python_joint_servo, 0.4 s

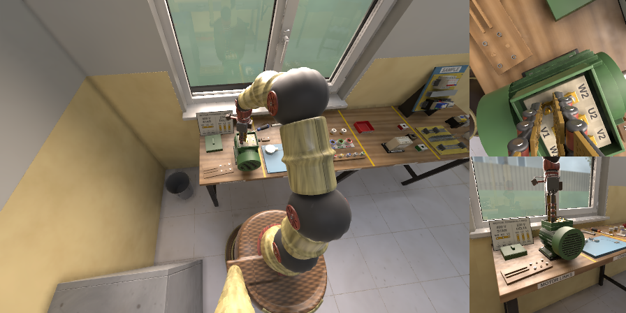R joints -8 16 30 89 0 45 119, 599 79 203, -1 0 -100, 93 -37 -1, 14. Torso joints 254. Camera 46 185 950, 51 -6 -86, -11 -99 0
arm.servo_j([-0.135, 0.277, 0.519, 1.561, 0.001, 0.789, 2.079])
arm.gripper.move(0.014)
torso.move(0.254)

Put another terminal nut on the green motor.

arm.servo_j([-0.189, 0.226, 0.498, 1.581, -0.003, 0.840, 1.935])
arm.gripper.move(0.017)
